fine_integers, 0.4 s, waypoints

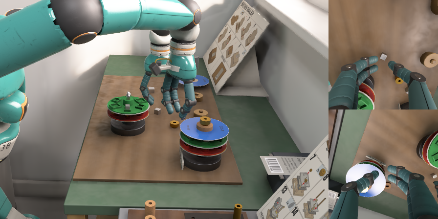R 559 31 138, 0 0 -100, -59 80 -1, 19, tips 0 -19 146, 12 17 147, -12 17 146. L 491 261 61, 0 0 -100, 100 1 0, 22, tips 0 20 146, 12 -20 147, -12 -19 146. Base. Camera 571 -882 567, -5 90 -43, 100 7 5
55912,3056,13826,-9831,29824,-79,1880,0,-1857,14557,1152,1748,14650,-1151,1718,14621,49116,26053,6068,-22120,-22270,-27,2199,0,1986,14578,1152,-1956,14662,-1152,-1890,14637,0,0,0

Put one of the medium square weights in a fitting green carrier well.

55913,3051,13829,-9836,29819,-79,2537,0,-2157,14557,1151,2048,14650,-1152,2118,14621,49172,26005,2659,-22153,-22306,89,2200,0,2062,14573,1151,-2013,14707,-1151,-1901,14632,-12,7,1
